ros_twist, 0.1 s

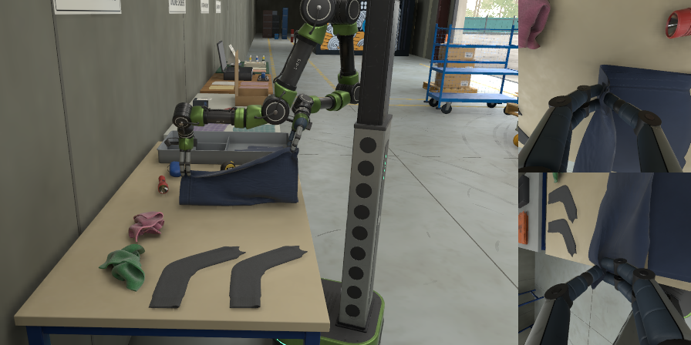R 160 192 1055, 7 62 -78, 46 -72 -53, 0, tips 0 -11 145, 12 3 146, -12 3 146. L 547 338 956, -5 16 -99, 33 -93 -17, 0, tips 0 6 144, 12 -10 147, -12 -10 146. Base. Camera -324 1879 1556, 33 -89 -32, -94 -35 2

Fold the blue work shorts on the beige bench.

right_twist: {linear: {x: 0.015, y: -0.036, z: -0.065}, angular: {x: 0.01, y: 0.11, z: 0.00}}
right_gripper: {position: 0.000}
right_thumb: {thumb_x: 0.000, thumb_y: 0.000, thumb_z: 0.000}
right_index: {index_x: 0.000, index_y: 0.000, index_z: 0.000}
right_middle: {middle_x: 0.000, middle_y: 0.000, middle_z: 0.000}
left_twist: {linear: {x: 0.011, y: -0.025, z: -0.036}, angular: {x: 0.09, y: -0.02, z: 0.00}}
left_gripper: {position: 0.000}
left_thumb: {thumb_x: 0.000, thumb_y: 0.000, thumb_z: 0.000}
left_index: {index_x: 0.000, index_y: 0.000, index_z: 0.000}
left_middle: {middle_x: 0.000, middle_y: 0.000, middle_z: 0.000}
cmd_vel: {linear: {x: 0.000, y: 0.000}, angular: {z: 0.00}}
